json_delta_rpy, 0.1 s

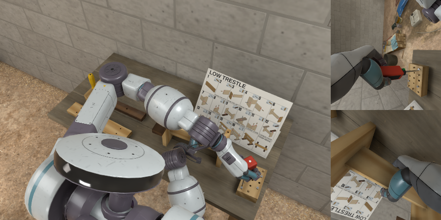R 676 20 98, 98 8 16, 16 2 -99, 25, tips 22 28 150, 30 81 151, 7 66 151. L 519 -258 235, 57 -39 -72, 57 82 1, 35, tips 20 -29 153, 29 -85 154, 6 -85 154. Base. Camera -73 -300 1222, 53 36 -77, 51 -86 -4

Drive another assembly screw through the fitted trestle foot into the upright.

{"right": {"grip": 0.08}, "left": {"grip": 0.17}}
